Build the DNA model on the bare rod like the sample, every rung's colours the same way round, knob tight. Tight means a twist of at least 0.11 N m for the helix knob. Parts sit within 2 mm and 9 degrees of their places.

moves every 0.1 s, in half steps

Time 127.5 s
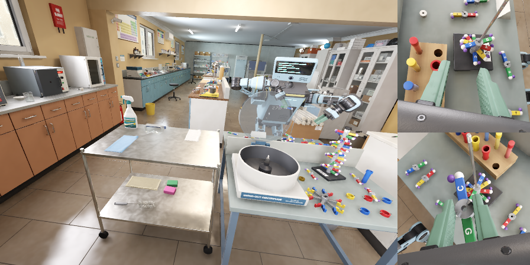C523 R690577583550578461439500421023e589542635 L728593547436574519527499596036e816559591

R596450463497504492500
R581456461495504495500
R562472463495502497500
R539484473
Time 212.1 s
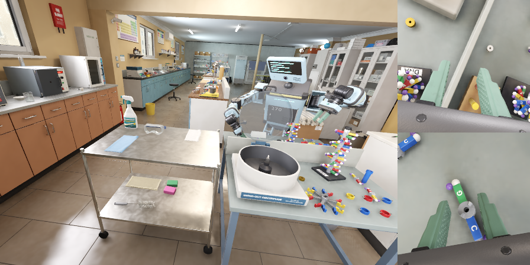C523 R611648560564574482473500404036e596590643 L695577502451587494488500599036e786549544

R502530498
R502522498
R502512500
R502508500
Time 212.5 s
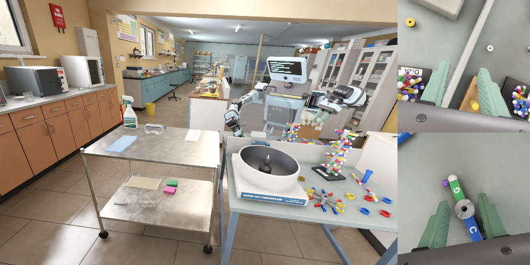C523 R611652560564574482473500404036e598592642 L695577502451587494488500599036e786549544

hold
hold
hold
R500500500500500500464
hold
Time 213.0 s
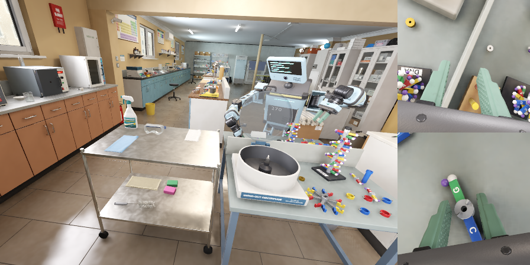C523 R611653560564574482473500404026e598592641 L695577502451587494488500599036e786549544

hold
hold
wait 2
R498484500
R494458503
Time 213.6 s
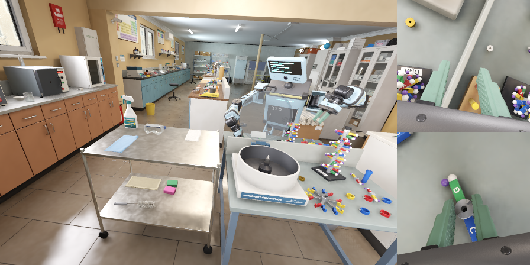C523 R611653560564574482473500404022e598592642 L695577502451587494488500599036e786549544

R501440504500498502500
R515440506500492502500
R536432509501484504500
R556420515503478506500e487448508
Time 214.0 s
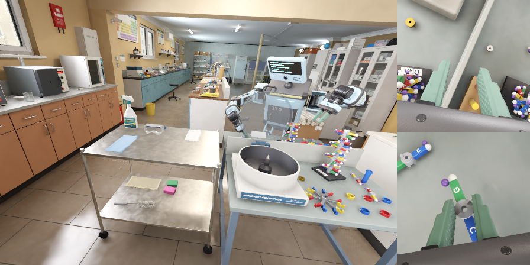C523 R614639561564576486479500402022e594585644 L695577502451587494488500599036e786549544

R571408519503474508500e490444501
R579404520501472508500e497450492
R583406519501472506500e503452490
R584408521501474504500
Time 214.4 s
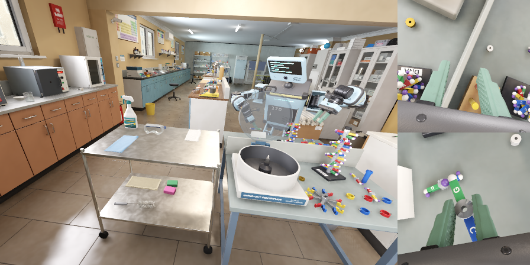C523 R630619565561580498498500400022e593574644 L695577502450587494488500599036e786549544

R586408523500474500500
R588406524500476498500
R588410524502478498500
R592412524501480496500
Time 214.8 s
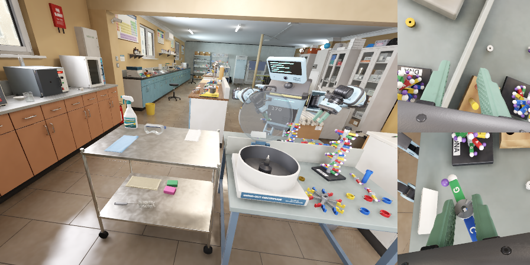C523 R649599570560580509515500401022e595565640 L695577502451587494488500599036e786549544

R594416524501480492500e526460470
R594418524503482492500
R600420521503484492500
R603428518503484494500
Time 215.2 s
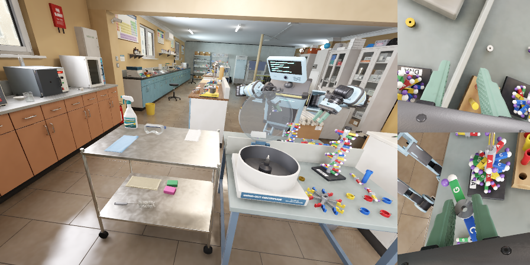C523 R666583575562577518527500404022e602557633 L695577502451587494488500599036e786549544

R607436512501486494500
R604448506501488496500
R591466500500490498500e553476462
R572482492500494498500e548478469
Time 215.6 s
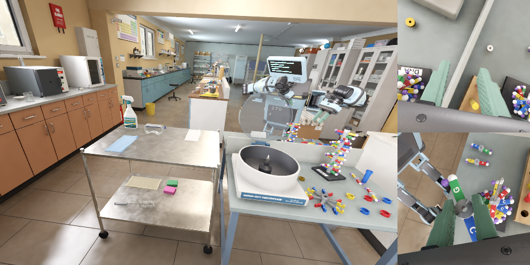C523 R689570577562574525537501407022e614551624 L695577502451587494488500599036e786549544

R547494492500496498500e534488479
R520500495e515498490
Re502502498
hold
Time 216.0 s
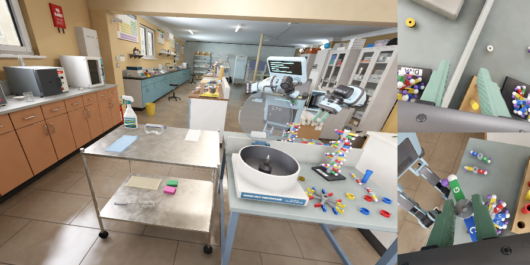C523 R697569576562574526539500408022e618550621 L695577502451587494488500599036e786549544

hold
R508500487
R517500474
R520502467500502500500
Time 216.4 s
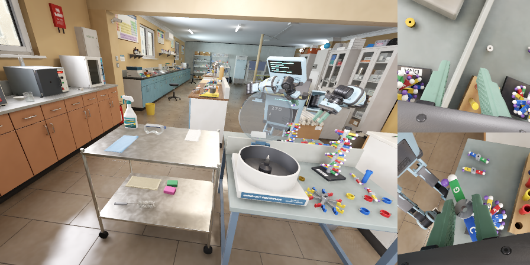C523 R699569573562574526539500408022e621550619 L695577502451587494488500599036e786549544

R520506467
R515508474
R510510483
R505510489
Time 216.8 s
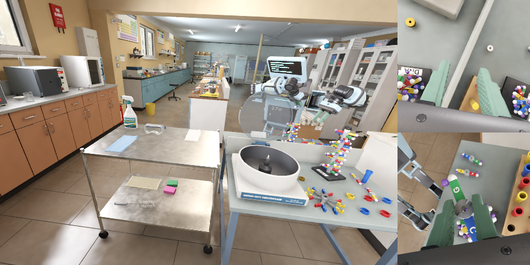C523 R702571568562574526538500408022e626550616 L695577502451587494488500599036e786549544

R501510496
R500510500
R500510502
R500512500
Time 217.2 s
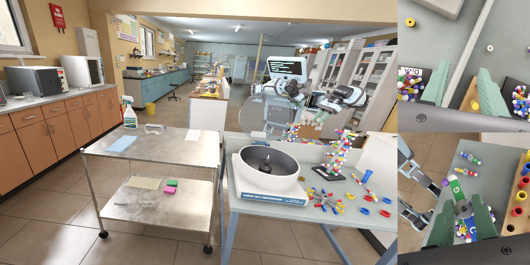C523 R702573567562574526538500408022e626552616 L695577502451587494488500599036e786549544

R500514500
R500510500
hold
hold
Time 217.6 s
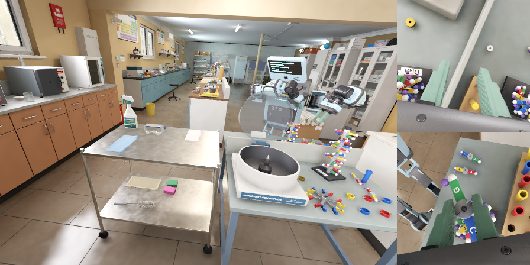C523 R702575567562574526538500408022e626553616 L695577502451587494488500599036e786549544

R500526500
R500556500502500500500
R498586498
R498600498e482548504
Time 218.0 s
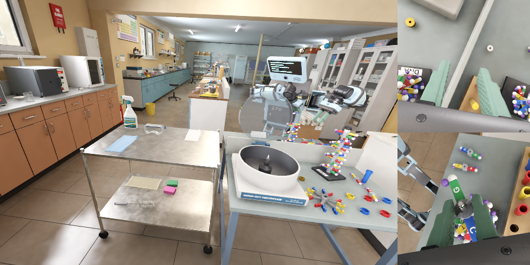C523 R702585568562574526539501408022e624559616 L695577502451587494488500599036e786549544

R500590500
R500568500
R500544500
R500532500
